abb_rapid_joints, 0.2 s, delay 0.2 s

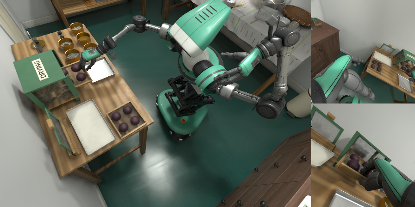R joints 107 52 -77 95 -136 47 -131, 755 -197 112, 49 7 -87, 86 12 50, 4, tips 14 39 124, 24 57 126, 7 58 126, -10 43 56, -21 39 53. L joints 75 115 31 109 -48 110 -74, 244 286 432, 46 -63 -63, -65 -72 24, 96, tips 15 12 123, 21 -106 124, 4 -106 125, -13 -107 122, -28 -104 102. Torso joints 87. Base. Camera 699 576 891, -27 -43 -86, -91 41 8
T_ROB_R: MoveAbsJ [107.0,52.2,-76.8,95.0,-136.4,47.4,-130.6], vmax, fine, tool0;
T_ROB_R: g_MoveTo 3.8;
T_ROB_R: Set_thumb [14.4,38.6,123.7];
T_ROB_R: Set_index [23.8,57.1,125.8];
T_ROB_R: Set_middle [6.8,57.7,126.3];
T_ROB_R: Set_ring [-10.0,43.4,55.8];
T_ROB_R: Set_little [-21.0,39.0,53.0];
T_ROB_L: MoveAbsJ [75.4,115.4,30.9,108.8,-47.9,109.7,-74.0], vmax, fine, tool0;
T_ROB_L: g_MoveTo 96.0;
T_ROB_L: Set_thumb [15.0,12.0,123.1];
T_ROB_L: Set_index [21.1,-105.7,124.2];
T_ROB_L: Set_middle [3.9,-106.2,125.3];
T_ROB_L: Set_ring [-12.6,-106.9,121.5];
T_ROB_L: Set_little [-28.2,-104.4,102.2];
Set_torso [86.7];
Set_base [0.0,0.0,0.0];

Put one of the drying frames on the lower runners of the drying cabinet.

T_ROB_R: MoveAbsJ [107.4,47.9,-76.9,88.4,-136.2,45.5,-132.6], vmax, fine, tool0;
T_ROB_R: g_MoveTo 0.0;
T_ROB_R: Set_thumb [16.6,52.9,118.7];
T_ROB_R: Set_index [22.2,46.1,121.8];
T_ROB_R: Set_middle [5.7,46.4,120.2];
T_ROB_R: Set_ring [-10.1,43.6,55.4];
T_ROB_R: Set_little [-20.5,38.9,53.2];
T_ROB_L: MoveAbsJ [75.5,115.4,31.0,108.8,-47.9,109.7,-73.9], vmax, fine, tool0;
